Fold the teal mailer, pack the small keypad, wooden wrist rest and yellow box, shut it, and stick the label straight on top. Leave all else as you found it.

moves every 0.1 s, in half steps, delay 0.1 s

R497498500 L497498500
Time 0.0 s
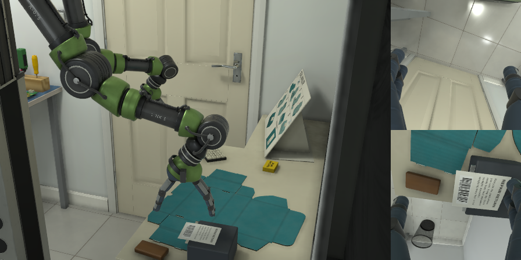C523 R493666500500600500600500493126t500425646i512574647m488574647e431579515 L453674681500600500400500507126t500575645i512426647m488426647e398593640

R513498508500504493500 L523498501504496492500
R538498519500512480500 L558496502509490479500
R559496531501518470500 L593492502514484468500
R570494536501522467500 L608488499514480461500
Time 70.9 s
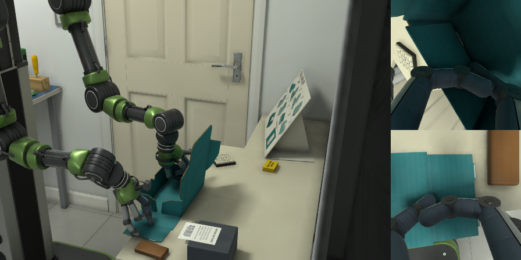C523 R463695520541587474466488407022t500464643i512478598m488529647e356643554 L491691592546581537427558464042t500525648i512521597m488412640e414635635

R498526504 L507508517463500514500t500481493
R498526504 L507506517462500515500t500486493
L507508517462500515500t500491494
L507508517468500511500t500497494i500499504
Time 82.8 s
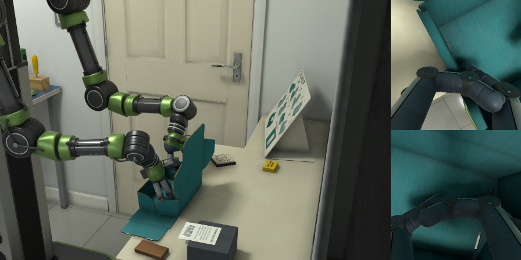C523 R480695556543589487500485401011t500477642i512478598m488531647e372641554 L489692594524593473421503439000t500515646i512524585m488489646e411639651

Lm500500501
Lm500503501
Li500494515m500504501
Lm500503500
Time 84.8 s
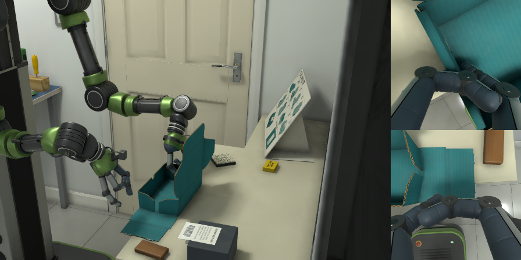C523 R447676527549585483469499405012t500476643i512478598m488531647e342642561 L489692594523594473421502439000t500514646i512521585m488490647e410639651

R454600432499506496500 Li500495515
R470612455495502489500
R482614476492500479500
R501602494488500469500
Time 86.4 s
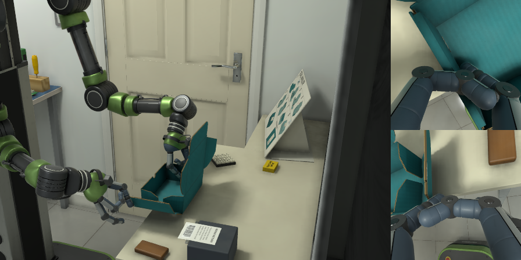C523 R451682523569572506471535411010t500478643i512478598m488531647e343642563 L489691594524593473421502439000t500514646i512520586m488490647e410639651

R577466546500462527500
R573478561500458520500 Lm500505498
R567490573501456512500 Li500495513
R557508580501458504500
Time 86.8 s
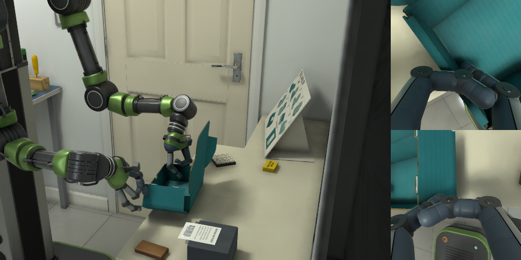C523 R463676531556581520488532406009t500479642i512478598m488531647e357643552 L489691594524593473421503439000t500514646i512519587m488490647e410639651

R550520580496462501500 Li500496513m500506497
R540526570485468503500
R531526557473474507500m500499500
R524526540464478511500m500496500
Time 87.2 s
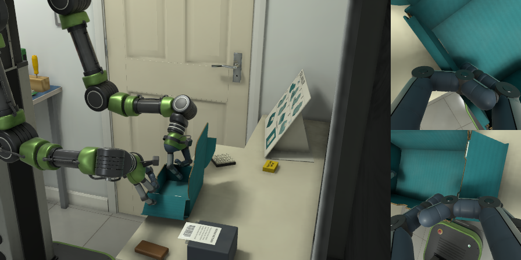C523 R471679544549583527508527404012t500476643i512478598m488533647e366641548 L489692593524594474421503439000t500514646i512520586m488490646e410639651

R518526524461482514500m500493500
R516530516460484516500m500489500
R515532511460486516500m500485500
R516534508460488519500
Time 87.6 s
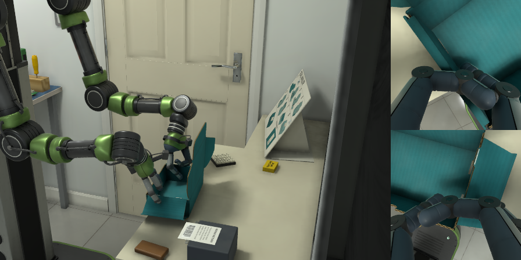C523 R473682547540591510516504401014t500476643i512478598m488535646e372640549 L489691593524594474421503439000t500514646i512520586m488489646e411639651

R516534508460490519500m500486501
R513536505461490521500
R513532501461492518500m500484499
R506524495458496518500m500489497
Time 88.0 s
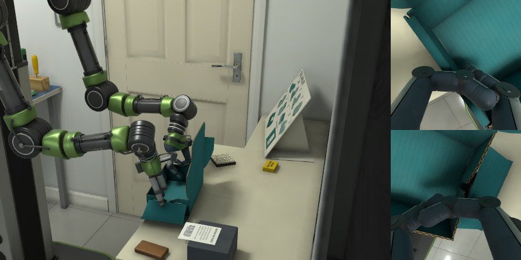C523 R475687547529595488523481405010t500476643i512478598m488528648e378639551 L489692593524594474421503439000t500514646i512520586m488490646e410639651

R504522495460498516500m500495497
R501516494471500511500m500503497
Rm500510498
Rm500513499
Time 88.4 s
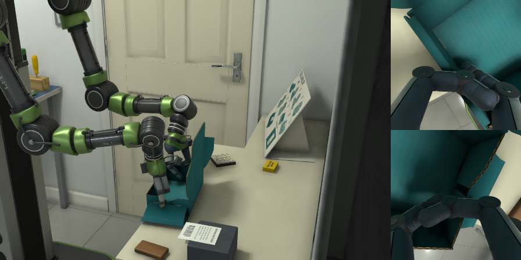C523 R475690546522593469527464411008t500476643i512478598m488524645e382637554 L489692594524594474421503439000t500514646i512520586m488490646e410639651

Rm500518501
Rm500515502
Rm500505503
Rm500493504
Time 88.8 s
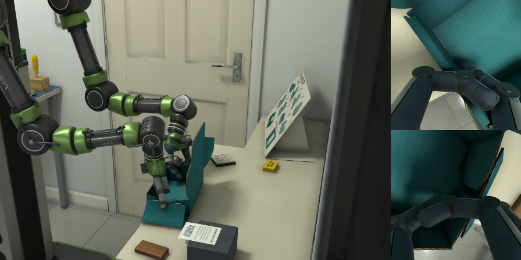C523 R475690545521592468527463411017t500476643i512478598m488542646e382637554 L489692593524594474421503439000t500514646i512520586m488490646e410639651

hold
Rm500490502
hold
hold
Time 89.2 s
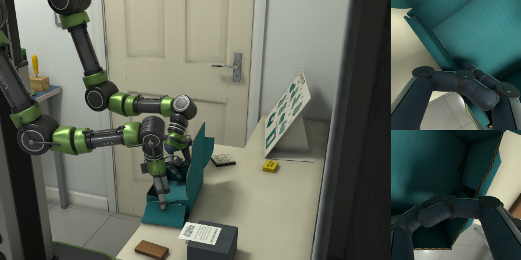C523 R475690545522592468527463411014t500476643i512478598m488536649e382637554 L489692593524594474421503439000t500514646i512520586m488490646e410639651

hold
hold
Lt500496500i500500508m500499501
Lt500479491i500500509
Lt500473485i500499510
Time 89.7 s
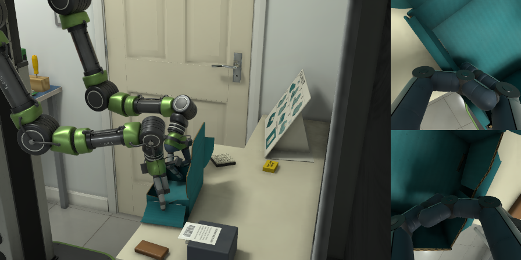C523 R475690545521592468527463411013t500476643i512478598m488534649e382637554 L489692593524594474421503439000t500514646i512520586m488490646e410639651

Lt500474484i500497512m500513493
Lt500474484i500496513m500516492
Lt500474483i500496513
Li500495513
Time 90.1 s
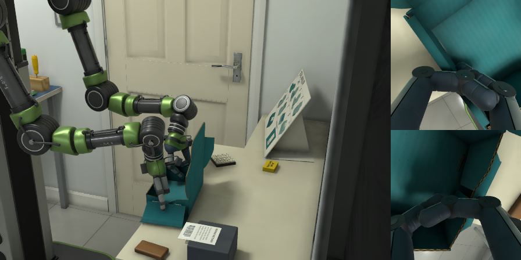C523 R475690545521592468527463411013t500476643i512478598m488533649e382637554 L489692593523594474421502439000t500508644i512520586m488489646e410639651

hold
hold
R502472499512498496500 L498528501508500501500
R499444496526496491500 L499530498514500499500
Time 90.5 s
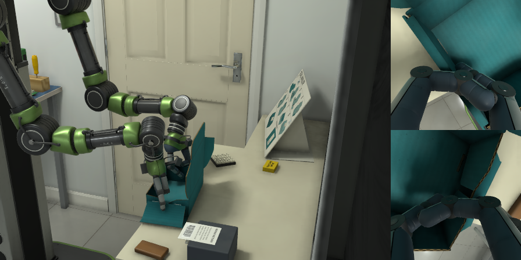C523 R475690545522592468527463411013t500476643i512478598m488533649e382637554 L489692593524594474421503439000t500507644i512518585m488488647e410639651

R500422490537496486500m500496500 L499530498514500499500
R499420486540498484500m500495501
R502430479541504485500m500494501
R503444473541508488500m500494501
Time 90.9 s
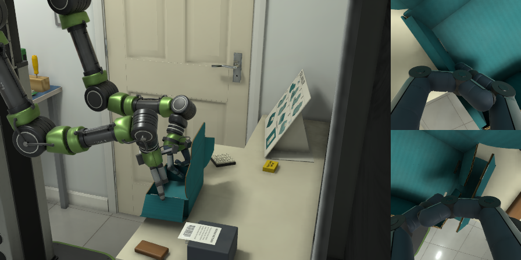C523 R475678544530595488526480406011t500476643i512478598m488530650e381638551 L489692593525595479421507439000t500506643i512517585m488488646e410639650

R505456467539512489500
R506462461539514492500m500497500
R505470459539516492500
R504476458540516494500
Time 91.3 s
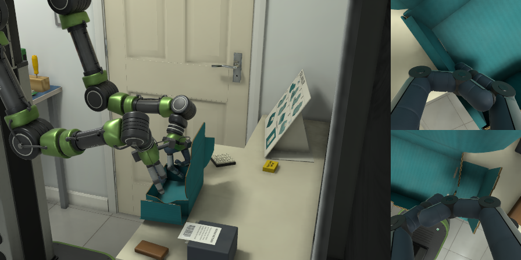C523 R476670539535593508519501402009t500476643i512478598m488525651e380638546 L489692593525595479421507439000t500506643i512517585m488488646e410639650

R502482454540518494500
R501486453538518495500
R498492450538516495500
R495498449539516496500
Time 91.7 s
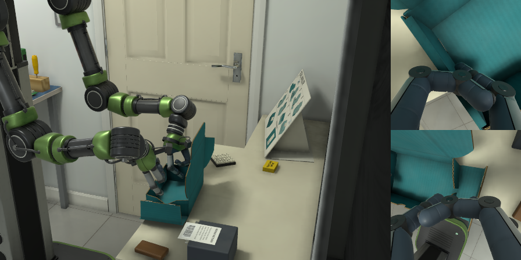C523 R476666532540588525509524403008t500476643i512478598m488525650e380637541 L489692593525595479421507439000t500506643i512517585m488488646e410639650

R496502446541516495500
R494504447539516496500
R496504464
R499502481
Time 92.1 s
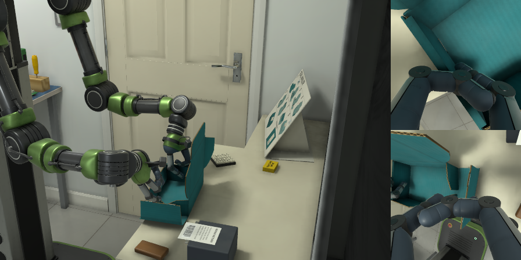C523 R475666523546579541501546411008t500476643i512478598m488525650e380636535 L489692593525595479421507439000t500506643i512517585m488488646e410639650

R501502494503502500500
hold
hold
R501500502500500500500
hold
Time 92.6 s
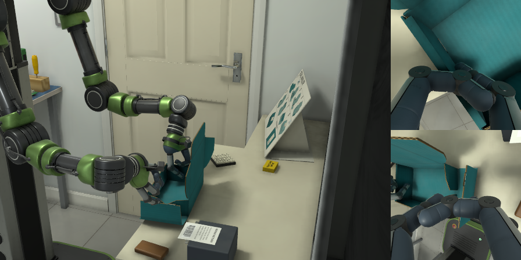C523 R474666522546577543500549413008t500476643i512478598m488525650e380635534 L489692593525595479421507439000t500506643i512517585m488488646e410639650

R500512493509500499500
R496536478524502495500
R492560464535504494500
R489580461541506495500
R493588473532506497500
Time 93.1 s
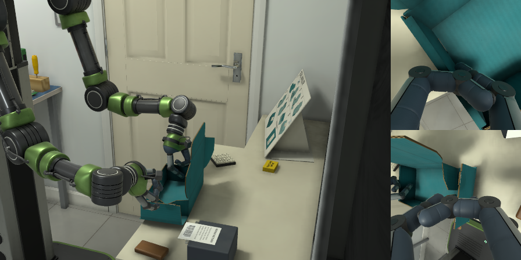C523 R474670519548571551501558418008t500476643i512478598m488525650e381634531 L489692593525595479421507439000t500506643i512517585m488488646e410639650

R498594497519504499500
R505582524
R511562546
R515538558
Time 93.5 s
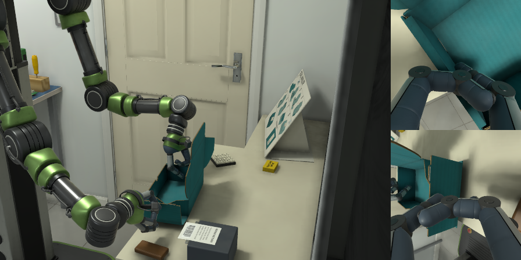C523 R473685517551562560500569428008t500476643i512478598m488525650e386630525 L489692593525595479421507439000t500506643i512517585m488488646e410639650

R516520563
R514504561499498498500
R512486555495496496500
R509470550488492494500
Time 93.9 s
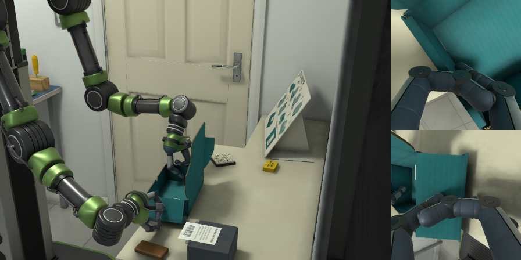C523 R475690527551562559500569428008t500477643i512478598m488525650e385632529 L489692593525595479421507439000t500506643i512517585m488488646e410639650

R508462549475488493500
R508464549467486495500m499494500
R509468550458484496500m499492500
R509476550456484497500m500494500
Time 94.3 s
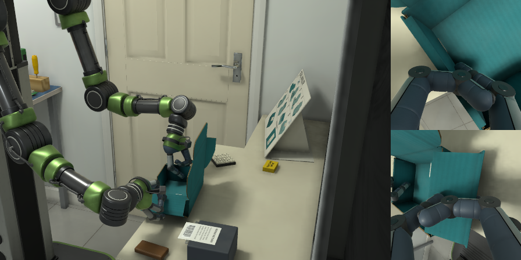C523 R476684534550568554507560420011t500476643i512478598m488531651e381636536 L489692593525595479421507439000t500506643i512517585m488488646e410639650

R509484550454484498500
R508490541463486500500
R506496525
hold
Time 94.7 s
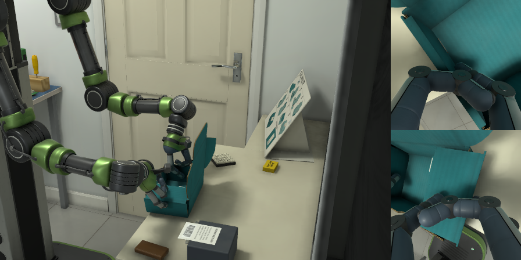C523 R477681542546579539515537408010t500476643i512478598m488528651e378638543 L489692593525595479421507439000t500506643i512517585m488488646e410639650

hold
R501500502500500500500
hold
hold
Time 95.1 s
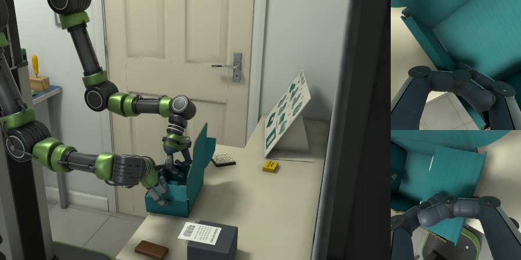C523 R477681543546581537517533407010t500476643i512478598m488528651e378638543 L489692593525595479421507439000t500506643i512517585m488488646e410639650

hold
R506502508488492501500 L498526501
R511502515477486499500 L498524501
R513506518467482502500
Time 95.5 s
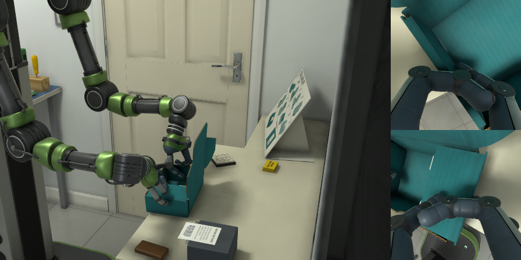C523 R478681544545582535519530406010t500476643i512478598m488528651e378638544 L489692593525595479421507439000t500506643i512517585m488488646e410639650

R513512518462484505500m500497499
R514516512461486508500
R513518508460486509500
R513520505461488511500
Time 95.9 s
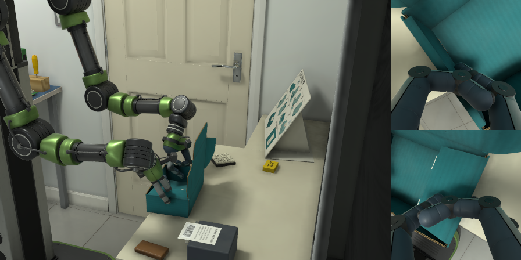C523 R479683546540589521527510404008t500476643i512478598m488524650e380638546 L489692593525595479421507439000t500506643i512517585m488488646e410639650

R515522504461488511500m500502501
R515524504461490511500
R514524502459492512500
R512524499459494512500
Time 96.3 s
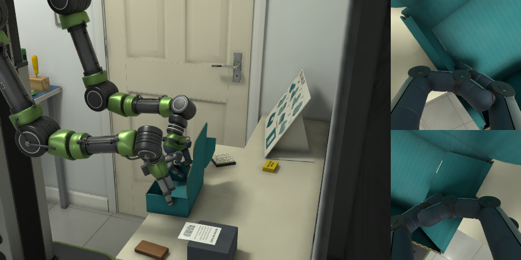C523 R481685546533594502533490406009t500476643i512478598m488525650e384636548 L489692593525595479421507439000t500506643i512517585m488488647e410639650

R510524497459496512500
R506524495458498510500
R504520492460500509500
R503514493472500505500
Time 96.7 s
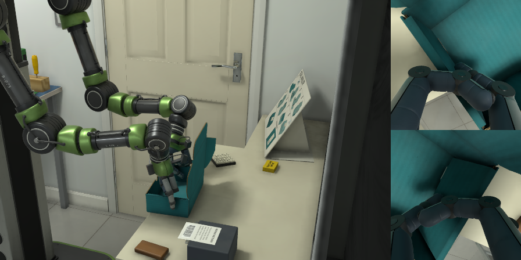C523 R482689546527594479537470412010t500476643i512478598m488526651e388635551 L489692593525595479421507439000t500506643i512517585m488488646e410639650

R501508494485500503500
hold
hold
hold
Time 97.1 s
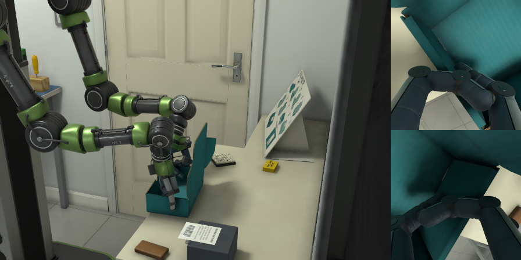C523 R482690545525592471537463415009t500476643i512478598m488526651e389635553 L489692593525595479421507439000t500506643i512517585m488488646e410639650

Rt500494502m500484496
Rm500479494
Rm500479493
Rt500512501m500480491
Rt500516500m500480491
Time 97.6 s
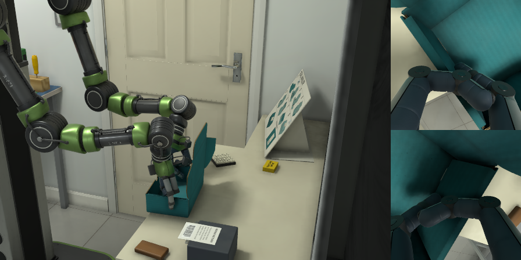C523 R482690544525592471537463415007t500471645i512478598m488513647e389635553 L489692593525595479421507439000t500506643i512517585m488488646e410639650

hold
Rm500479490
R502506499t500513498
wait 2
Rt500516496m500512500
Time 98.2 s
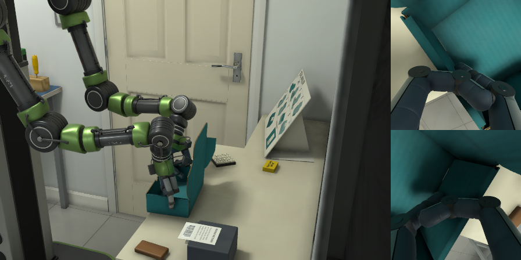C523 R482690545525593472537464415004t500475648i512478598m488515648e389635553 L489692593525595479421507439000t500506643i512517585m488488647e411639650

Rt500523493m500520503
Rt500527490m500522503
Rt500527488m500522502
Rt500525488m500523500
